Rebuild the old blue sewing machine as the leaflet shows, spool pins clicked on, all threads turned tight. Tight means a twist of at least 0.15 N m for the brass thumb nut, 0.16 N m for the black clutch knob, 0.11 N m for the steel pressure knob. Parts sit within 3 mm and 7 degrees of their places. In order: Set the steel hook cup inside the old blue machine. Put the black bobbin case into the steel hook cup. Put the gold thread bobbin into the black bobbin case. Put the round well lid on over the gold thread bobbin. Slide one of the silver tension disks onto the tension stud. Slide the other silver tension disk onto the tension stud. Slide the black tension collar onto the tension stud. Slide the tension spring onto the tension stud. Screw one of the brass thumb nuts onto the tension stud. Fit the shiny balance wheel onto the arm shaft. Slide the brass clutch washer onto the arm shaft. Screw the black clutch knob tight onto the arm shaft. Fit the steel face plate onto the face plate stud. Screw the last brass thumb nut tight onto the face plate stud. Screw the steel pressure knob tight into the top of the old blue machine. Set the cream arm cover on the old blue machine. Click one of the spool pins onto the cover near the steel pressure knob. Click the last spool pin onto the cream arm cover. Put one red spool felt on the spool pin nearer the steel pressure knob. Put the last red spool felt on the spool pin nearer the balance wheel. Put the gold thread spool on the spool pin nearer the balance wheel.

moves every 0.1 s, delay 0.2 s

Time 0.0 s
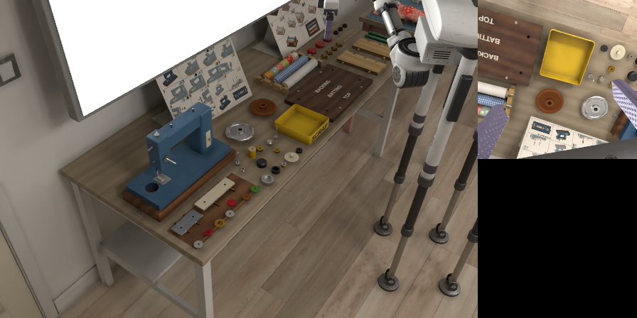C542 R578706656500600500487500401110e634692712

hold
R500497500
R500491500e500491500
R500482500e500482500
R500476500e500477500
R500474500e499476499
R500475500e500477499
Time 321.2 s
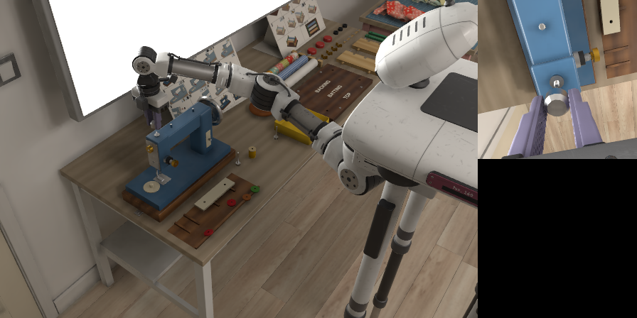C542 R432739559500600500580500440024e520702553

hold
hold
hold
hold
hold
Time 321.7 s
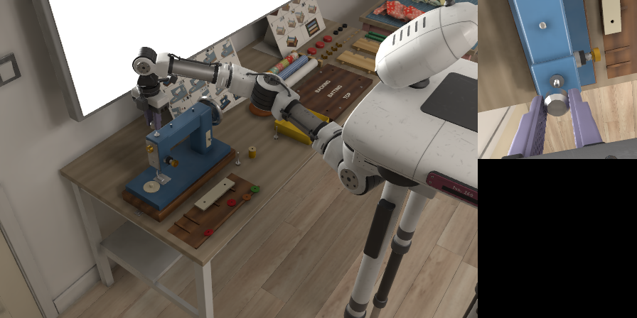C542 R432739559499600500580501440024e520702553

hold
hold
hold
R501510502
R503519504500500501500
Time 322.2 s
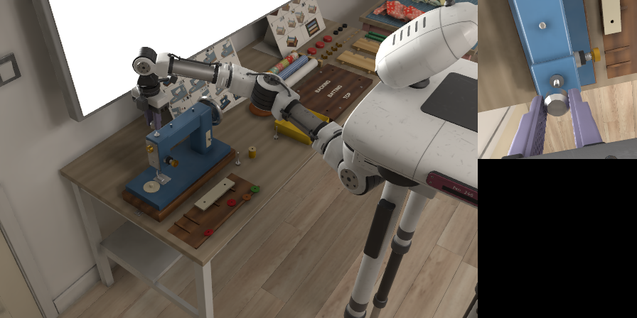C542 R432739559499600500580501440024e520702553

R503518504
R501509502
R500504500
hold
hold
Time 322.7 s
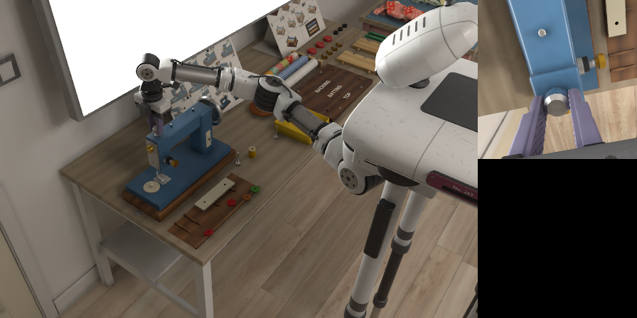C542 R433745560498600500580501440024e522706556

hold
R500502499
hold
R499503498
hold
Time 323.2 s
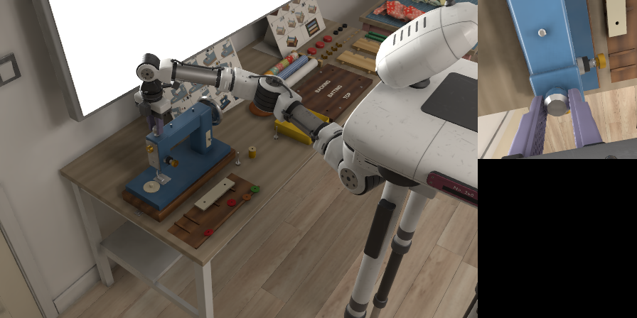C542 R433745560498600500580502440024e522706556

R500503500
hold
hold
R500499500
hold
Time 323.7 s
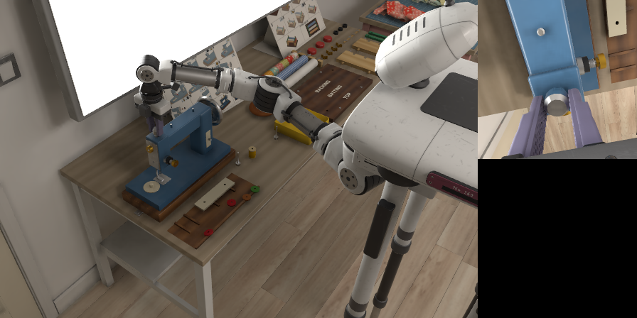C542 R433746560498600500580501440024e522706556

hold
hold
hold
R500503501e501497500
R500505501
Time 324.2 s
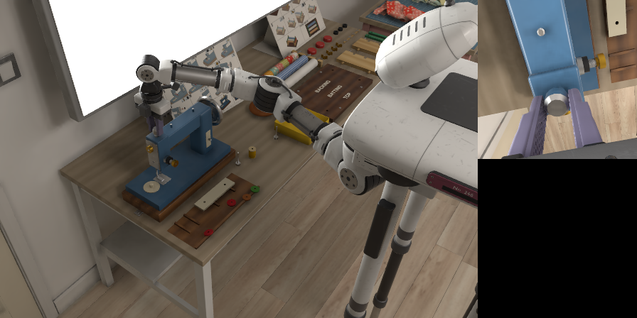C542 R433746560498600500580501440024e522706556

R500504501
hold
hold
hold
R499500501501523500500
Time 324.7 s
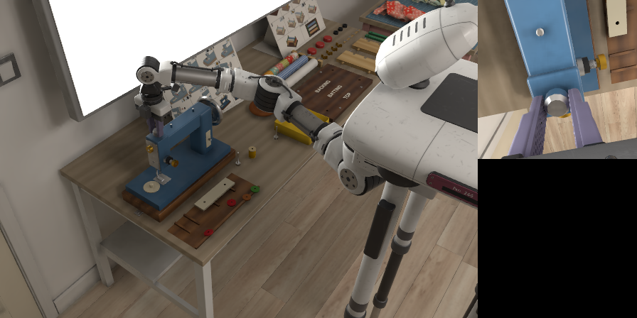C542 R433747560498600500580501440024e523706556

R499500501501545500500
R500500502500554500500e499497499
R500500502500555501500
R500500502500556500500
R500500502500556500500e499498499
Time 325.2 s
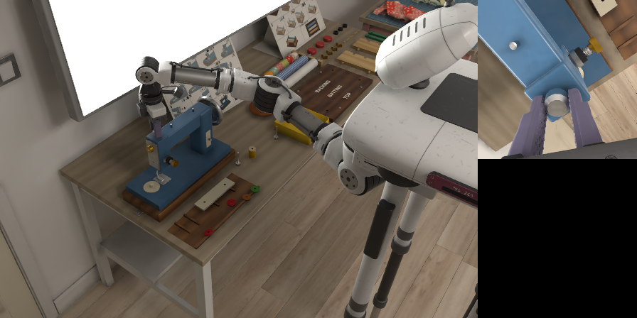C542 R433747560499600500540501408024e522706556

R500500502500556500500
R500500502500556500500
R500500502501556500500e500498499
R501500502501556500500
R501500502500556500500
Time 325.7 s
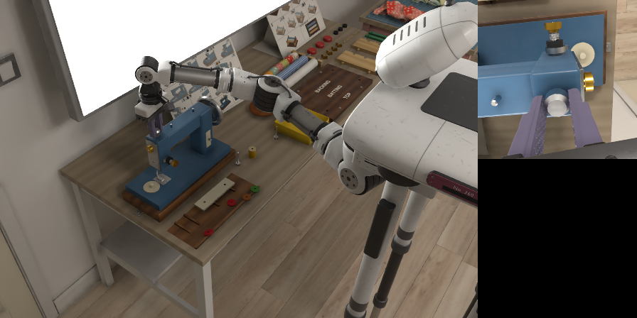C542 R433747560500600500443500418024e522706555

R501500501500555500500e501497500
R501500501501555500500
R501500501500556500500
R501500501500556500500e501498501
R501500501500555500500
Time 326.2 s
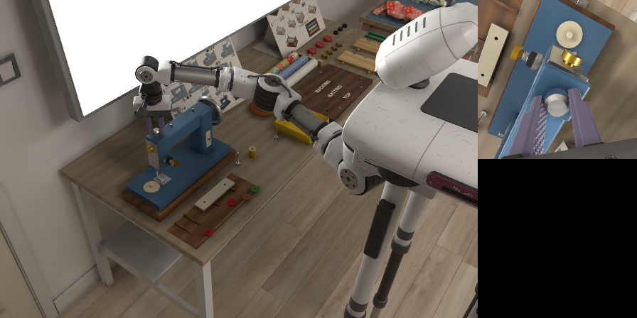C542 R433747560500600499401500516024e522705556

R501500501500555500500e502496501
R501500501500552500500
R500500501500533500500
hold
R500500501500502500500
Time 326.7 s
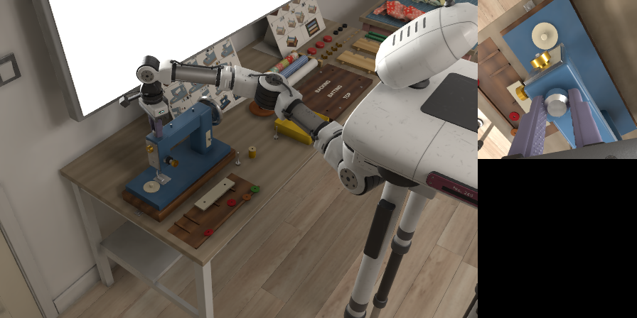C542 R433747560499600499451501587024e523704556

hold
hold
hold
R500500501500500500510
R500500501500500500509
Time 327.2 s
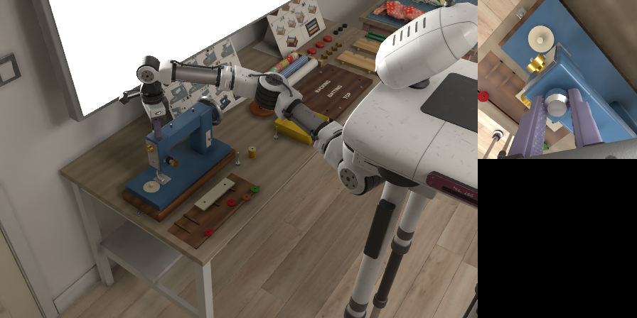C542 R433747560499600498460501592024e523704556

hold
hold
hold
R500499499501500500500
R499499500501494500500
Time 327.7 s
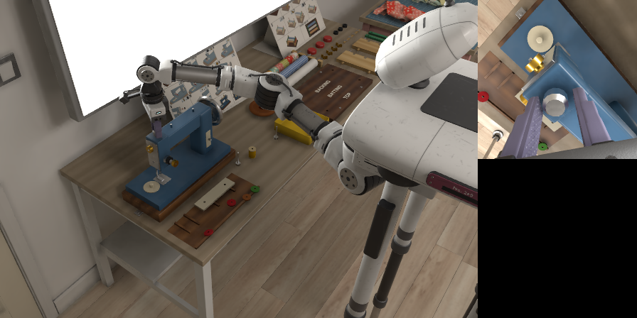C542 R433747561499600499461501592033e523704556

R499499500501474500500
R500500500500455500500e500500500
R500500500500448500500
R500500500500447500500
R500500499500446500500e499501500
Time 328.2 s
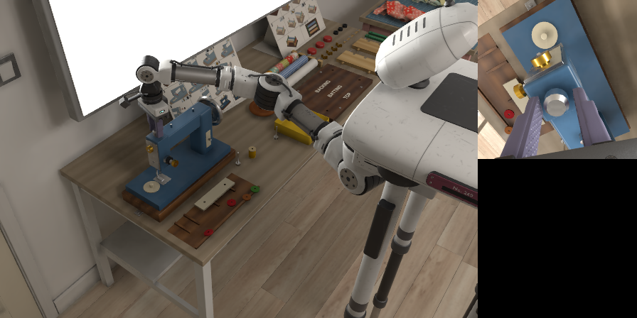C542 R433747560499600500431500572033e523704556

R500500500500446500500
R500499500501447500500
R500500500501447500500e499500500
R500500500500447500500
R500500500500447500500
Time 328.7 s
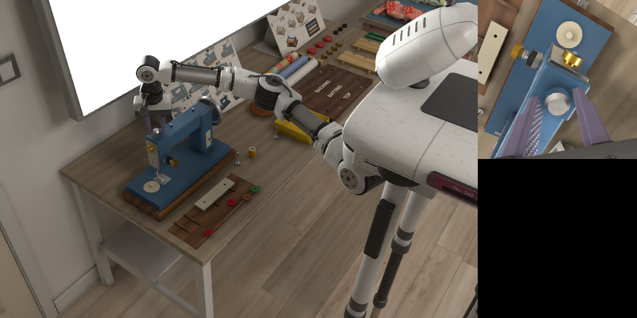C542 R433747561499600500402499482033e523705556

R500501500500447500500e498500500
R500500500500446499500
R500499500500446500500
R500500500500447500500
R500501500501447500500e499499500
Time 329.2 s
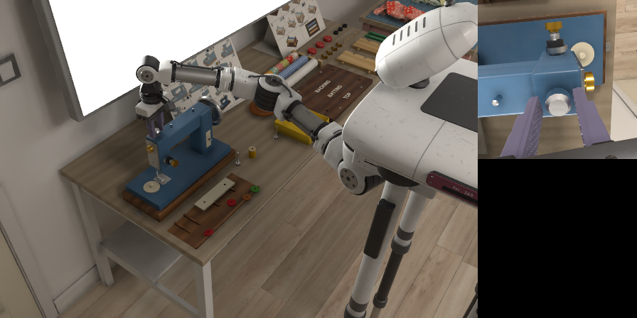C542 R433747561499600500461499408033e522705556

R500501500500447500500
R500500500500447500500
R500500500500446500500e500500500
R500500500501446500500
R500499500501447500500
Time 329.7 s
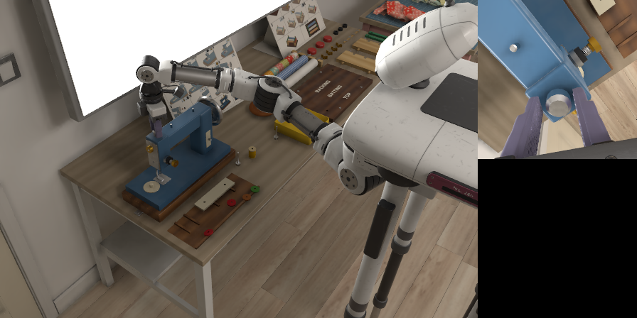C542 R433747561499600499555500417033e522707556

R500500500500447500500e500501500
R500500500500447500500
R500500500500447500500
R500500500500446500500e500500500
R500500500500446500500
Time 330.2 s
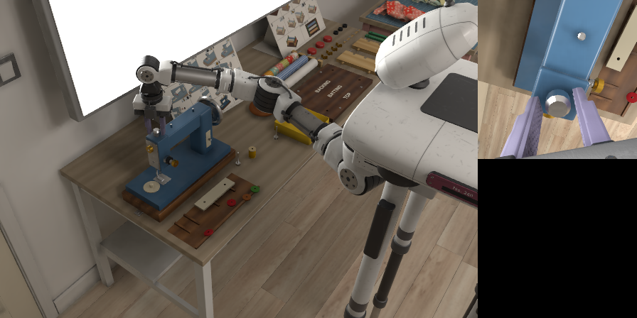C542 R433747561499600500600501501033e522707556

R500500500501447500500
R500500500500447500500e501499500
R500500500500453500500
R500500500500473500500
R500500500
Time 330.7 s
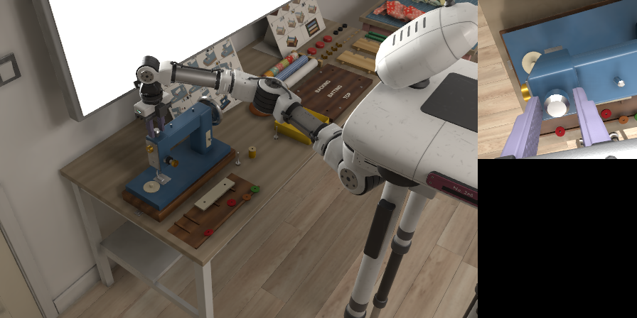C542 R433747560499600500554501584033e522707556

R500500500500499500500
hold
hold
R500500500500500500495
hold
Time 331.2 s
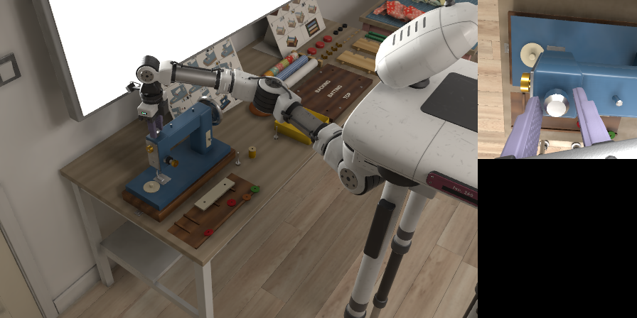C542 R433747560499600500532501595033e522707556

hold
hold
hold
hold
hold
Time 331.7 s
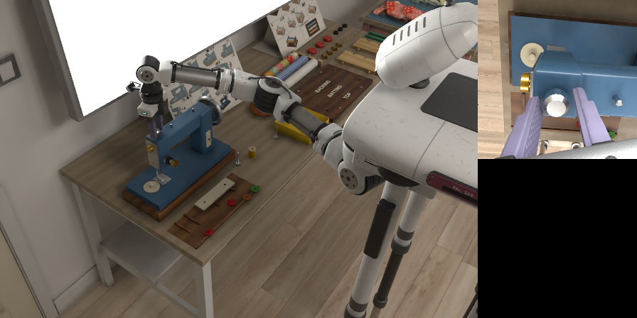C542 R433747560499600500532501595033e522707556

R500500500500500500495
hold
R500500501500500500495
hold
hold
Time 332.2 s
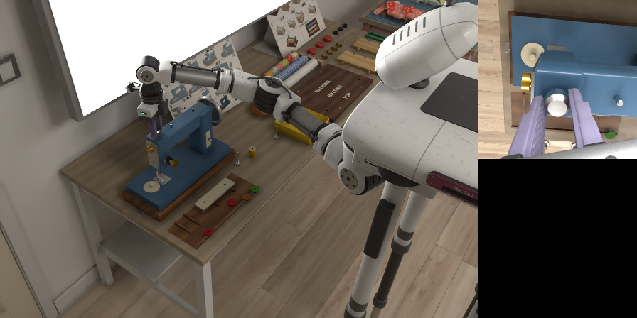C542 R433747560499600500532501595025e522707556

R500500501500507500500
R500500501500527500500
R500500501500546500500e500498500
R500500501500554500500
R500500501500555500500
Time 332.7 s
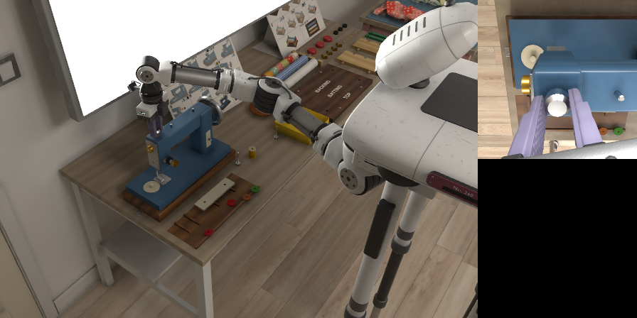C542 R433747560499600499547501588024e522708556

R500500501500555500500e501499500
R500500501500555500500
R500500501500555500500e501497500
R500500501500555500500
R500500501500555500500
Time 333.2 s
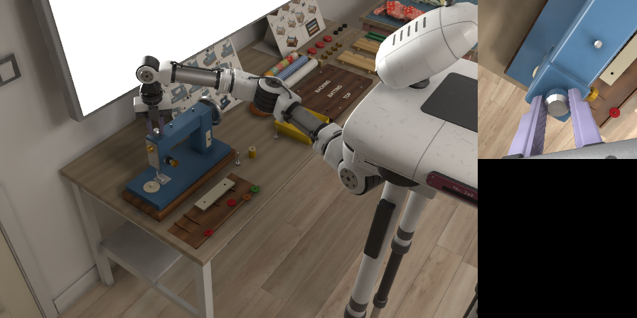C542 R433747560499600499600501508024e522707556

R500500501500555500500e500498500
R500500501500554500500
R500500501500554500500
R500500501500555500500e501499500
R500500501500555500500
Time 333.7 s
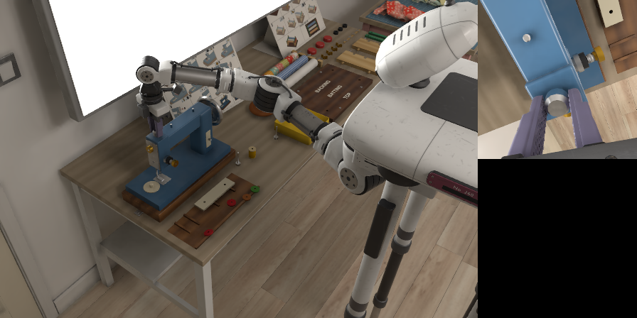C542 R433747560499600499560500420024e522706556

R500500501500554500500e501498500
R500500501500554500500
R500500501500555500500e502498500
R500500501500555500500
R500500501500554500500e500497499
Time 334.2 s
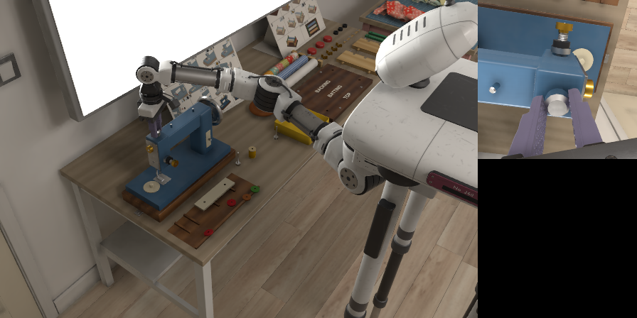C542 R433747560499600500464499407024e522706556

R500500501500554500500
R500500501500555500500e502498500
R500500501500555500500
R500500501500555500500e501497500
R500500501500554500500
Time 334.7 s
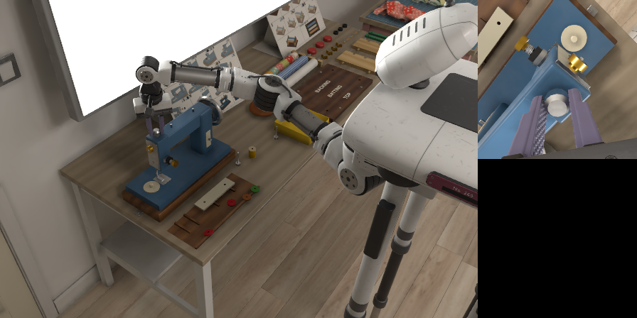C542 R433747560499600500402499481024e522705556

R500500501500554500500
R500500501500555500500e502498500
R500500501500555500500
R500500501501548500500
R500500501501528500500e501497500
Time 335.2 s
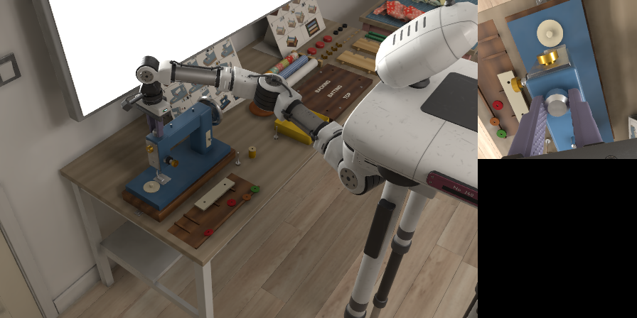C542 R433747560499600499432500573024e523704556

hold
hold
hold
hold
R500500501500500500510
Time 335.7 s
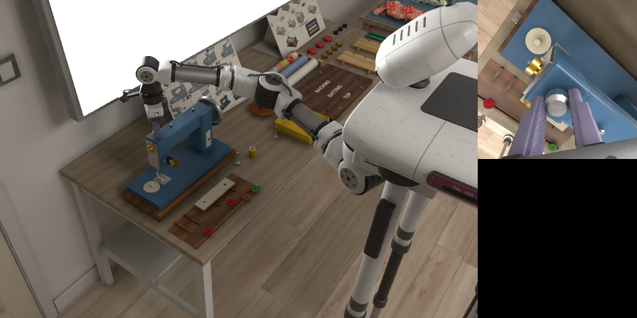C542 R433747560499600500471500596024e523703556

R500500501500500500509
hold
hold
R500500500500498500500
R500500500500481500500
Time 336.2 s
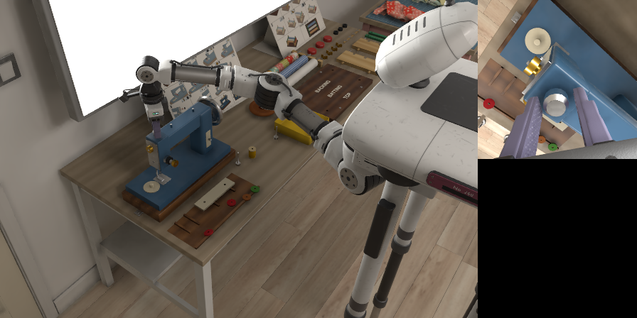C542 R433747561499600499471500596033e523703556

R500500500500459500500
R500500499500448500500e500501500
R500500499500445500500
R500500500500445500500
R500501500500445500500e500500500
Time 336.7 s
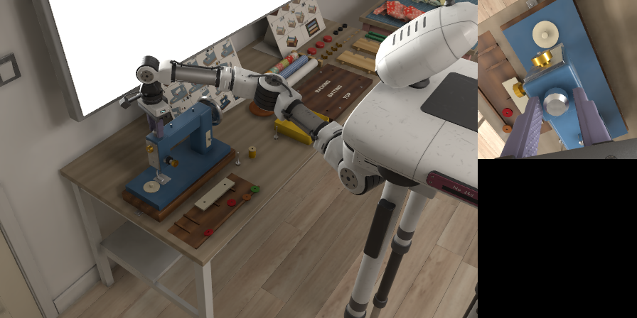C542 R433747560499600499429500570033e523704556

R500500500500444500500
R500499500500444500500
R500500500500445500500e500501500
R500500500500445500500
R500500500500445500500
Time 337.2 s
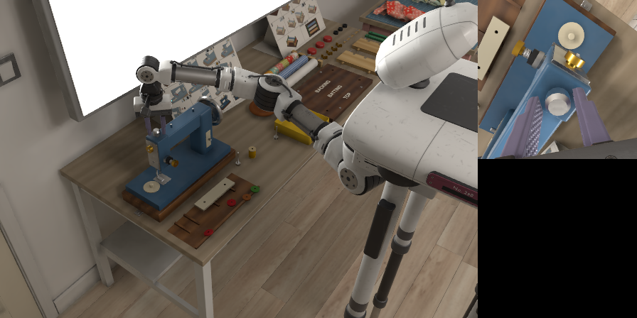C542 R433747560499600499403499475033e522705556

R500500500500444500500e500501500
R500500500501444500500
R500500500501445500500
R500500500500445500500e499500500
R500501500500445500500
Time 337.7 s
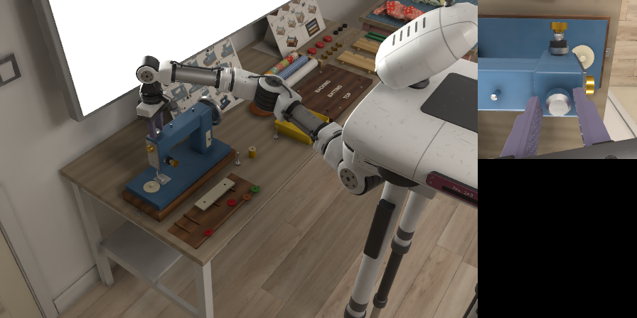C542 R433747560499600500471500404033e523706556

R500500500500445500500
R500500500500444499500e500501499
R500500500500444500500
R500500500500445500500
R500500501501445500500e501499500
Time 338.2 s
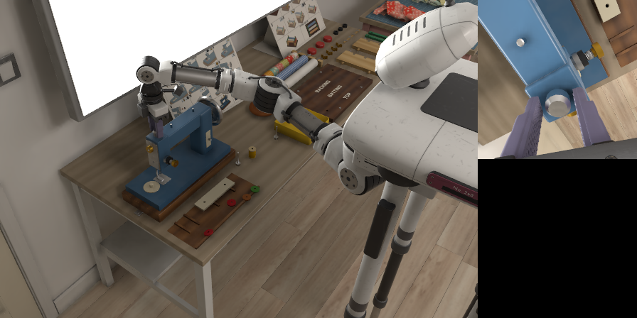C542 R433747560499600499567500426033e522707556

R499500500501444500500
R500499500500445500500
R500500500500445500500e499499500
R500500500500445500500
R500500500500444500500
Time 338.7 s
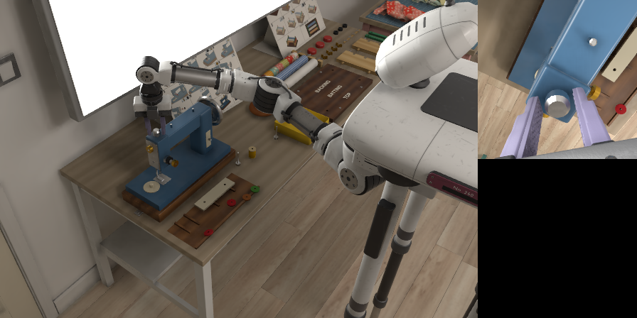C542 R433747561499600500598501519033e522707556

R500500500500444500500e500501500
R500500500500446500500
R500500500500463500500
R500500500500485500500
R500500500
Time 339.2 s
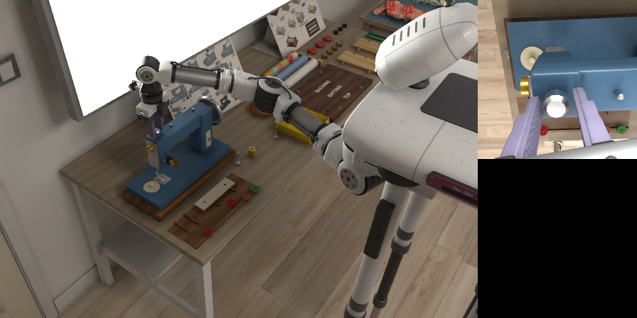C542 R433747561499600500535501594033e522707556

hold
hold
R500500500500500500495
hold
hold
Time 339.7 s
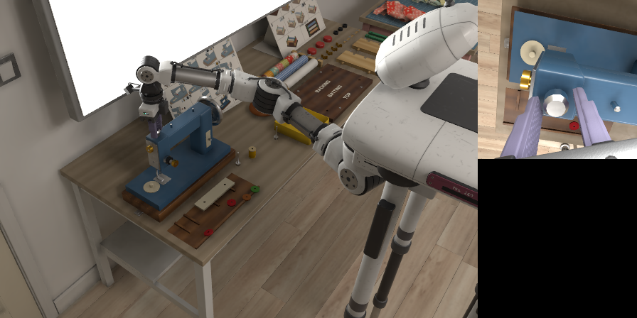C542 R433747561499600500522501598033e522708556

hold
hold
R500500500500500500495
hold
R500500501500500500495
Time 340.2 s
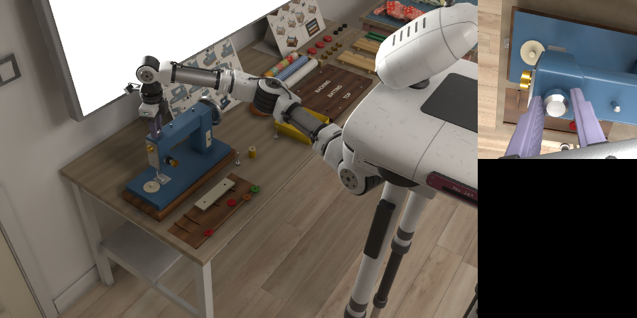C542 R433747561499600500522501598028e522708556

hold
hold
R500500501500502500500
R500500501500519500505
R500500501500540500500e501497500
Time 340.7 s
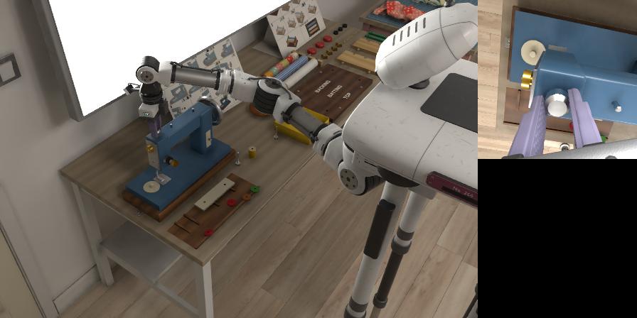C542 R433747560499600499522501598024e522708556

R500500501500551500500
R500501501500554500500
R500501501500555500500e500498500
R500501501500555500500
R500501501500555500500
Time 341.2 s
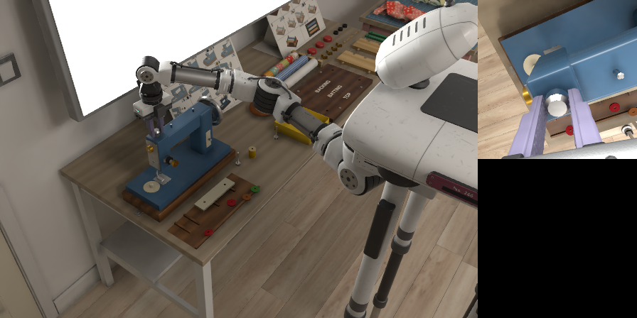C542 R433747560499600499578501562024e522708556

R500501501500555500500e502500501
R500501501500555500500
R500501501500555500500e501498500
R500501501500554500500
R500501501500554500500
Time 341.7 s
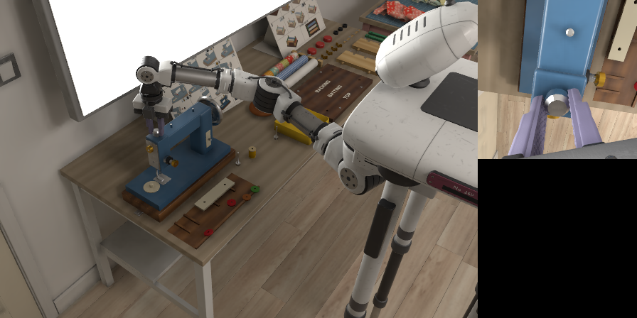C542 R433747560499600499594501466024e522707556

R500501501500555500500e500497500
R500501501500555500500
R500501501500554500500
R500501501500554500500e500498500
R500501501500555500500
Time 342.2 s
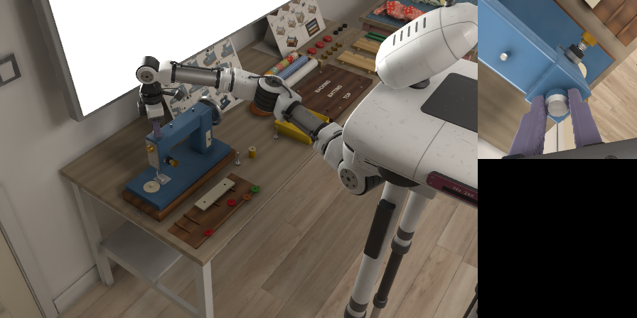C542 R433747560499600500521500402024e522706556

R500501501500555500500
R500501501500554500500e500498500
R500501501500554500500
R500501501500555500500
R500501501500555500500e500498500
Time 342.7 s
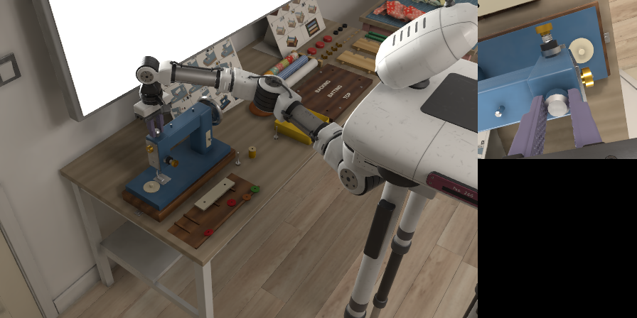C542 R433747560499600500429499430024e522705556

R500501501500554500500
R500501501500554500500
R500501501500555500500e501497500
R500501501500555500500
R500501501500554500500
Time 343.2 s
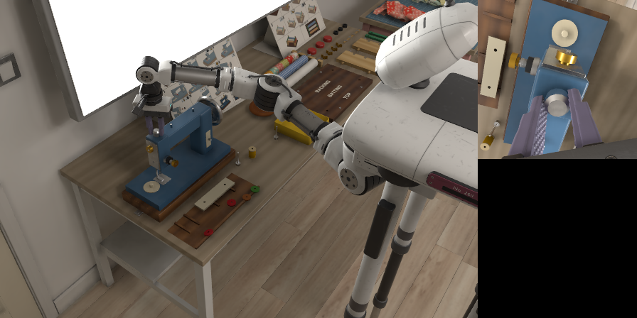C542 R433747560499600499403500523024e522705556

R500500501500553500500e501497500
R500500501500537500500
hold
R500500501500503500500
hold
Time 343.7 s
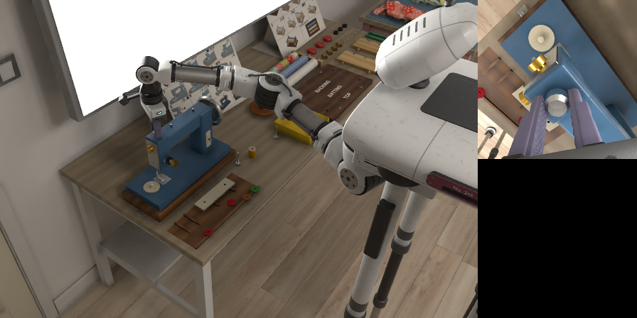C542 R433748560499600499458500591024e523703556

hold
hold
hold
R500500501500499500510
R500500501500499500509
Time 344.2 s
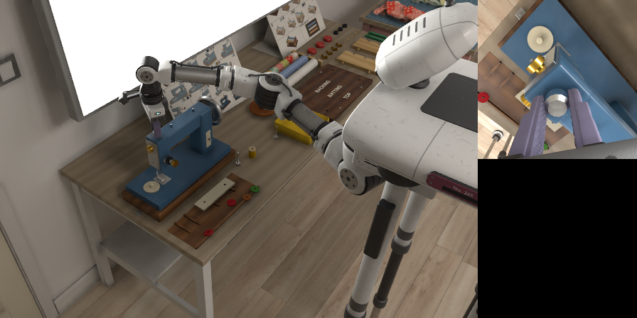C542 R433748560499600499461500592024e523703556

hold
hold
hold
hold
R500500500500497500500
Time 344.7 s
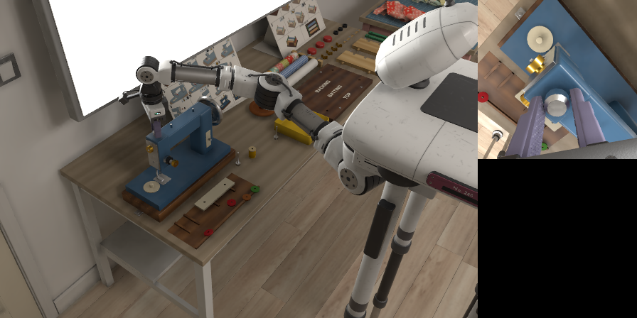C542 R433748560499600499461500592033e523703556

R500500500500480500500
R500500500500459500500
R500500499500448500500e500500500
R500501499500446500500
R500500500501446500500
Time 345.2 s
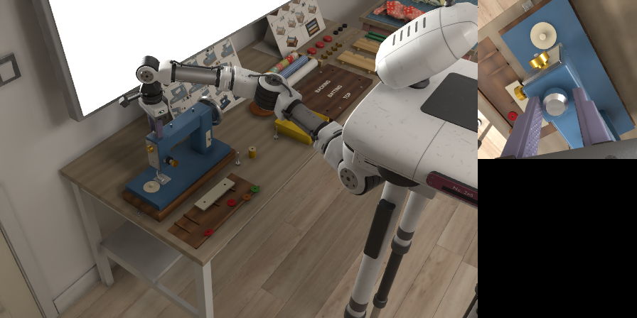C542 R433747561499600499435500576033e523704556

R500500500500445500500
R500499500500445500500e500500500
R500500500500446500500
R500500500500446500500
R500500500500446500500e499499500
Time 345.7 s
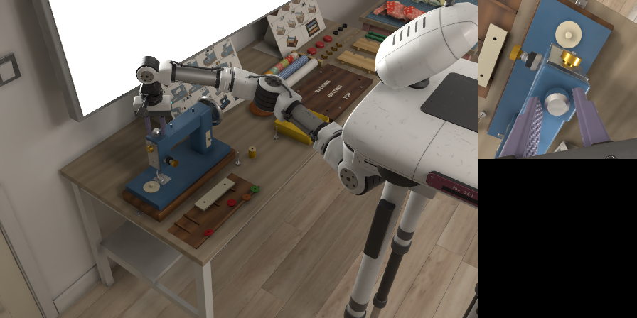C542 R433748560499600500401499485033e523705556

R500500500500446500500
R500500500500445500500
R500501500500445500500e500501500
R500500500501446500500
R500499500501446500500
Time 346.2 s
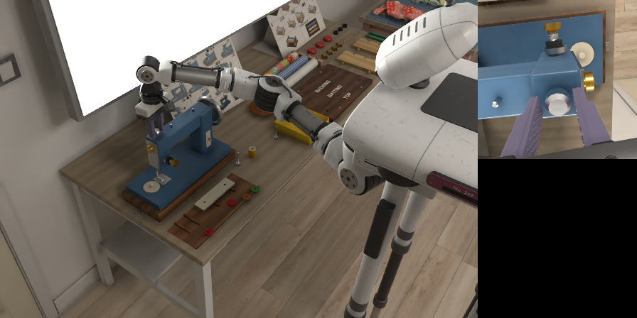C542 R433747560499600499460499409033e522706556

R500500500500446500500e499501500
R500501500500446500500
R500500500500445500500
R500500500500445500500e500500500
R500500500501446500500
